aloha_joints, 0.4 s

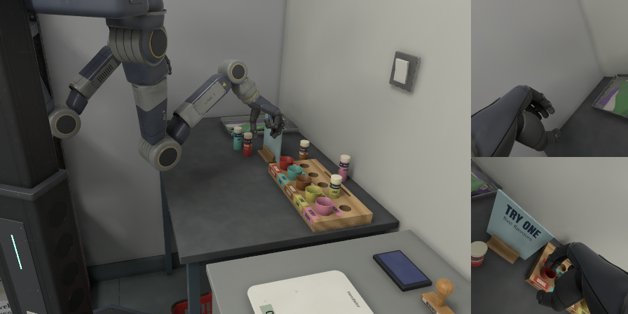R joints 10 15 25 111 -20 -89 13, 393 -456 999, -3 -3 -100, 55 -84 1, 44, tips 15 17 124, 24 76 125, 7 76 126, -10 40 66, -21 39 60. L joints -37 30 5 98 -23 -68 31, 567 -43 1111, 41 -21 -89, -91 -3 -41, 28, tips 15 -25 125, 21 -68 126, 4 -68 125, -12 -69 121, -27 -71 109. Torso joints 694. Base. Camera -696 -636 1451, 87 22 -44, 26 -97 3
[-0.647, 0.527, 0.083, 1.711, -0.406, -1.195, 0.548, 0.29, 0.015, -0.025, 0.125, 0.021, -0.068, 0.126, 0.004, -0.068, 0.125, -0.012, -0.069, 0.121, -0.027, -0.071, 0.109, 0.179, 0.259, 0.437, 1.943, -0.351, -1.551, 0.235, 0.45, 0.015, 0.017, 0.124, 0.024, 0.076, 0.125, 0.007, 0.076, 0.126, -0.010, 0.040, 0.066, -0.021, 0.039, 0.060, 0.694, 0.000, 0.000, 0.000]

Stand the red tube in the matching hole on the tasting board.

[-0.647, 0.527, 0.083, 1.712, -0.405, -1.195, 0.548, 0.29, 0.015, -0.025, 0.124, 0.021, -0.069, 0.126, 0.004, -0.068, 0.125, -0.012, -0.069, 0.121, -0.027, -0.071, 0.109, 0.040, 0.358, 0.336, 1.778, -0.514, -1.569, 0.468, 0.46, 0.015, 0.017, 0.124, 0.024, 0.076, 0.125, 0.007, 0.076, 0.126, -0.010, 0.041, 0.066, -0.021, 0.039, 0.060, 0.694, 0.000, 0.000, 0.000]
